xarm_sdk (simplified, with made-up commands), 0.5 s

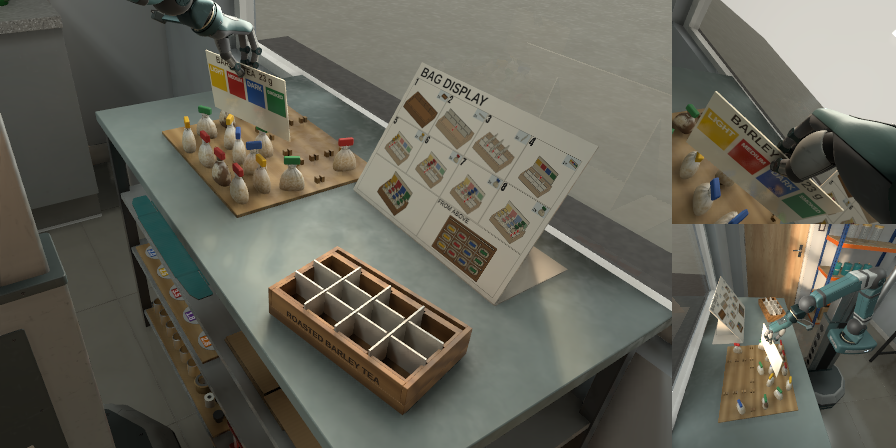R 214 -579 230, 3 -24 -97, 26 -93 24, 0, tips 15 38 124, 21 52 125, 4 52 125. Base. Camera -832 -101 642, 67 -47 -57, -55 -84 5
arm.set_servo_cartesian([214.4, -578.9, 230.4, 166.2, 2.0, 15.3])
arm.set_gripper_position(0)
arm.move_thumb(14.8, 37.8, 123.9)
arm.move_index(21.0, 52.1, 125.2)
arm.move_middle(3.7, 52.2, 125.0)
base.move(0.0, 0.0, 0.0)

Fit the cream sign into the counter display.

arm.set_servo_cartesian([214.4, -578.9, 230.6, 166.2, 1.9, 15.4])
arm.move_thumb(15.9, 44.0, 122.1)
arm.move_index(20.6, 48.5, 123.9)
arm.move_middle(3.9, 50.0, 124.0)
base.move(-151.7, 0.2, -0.2)
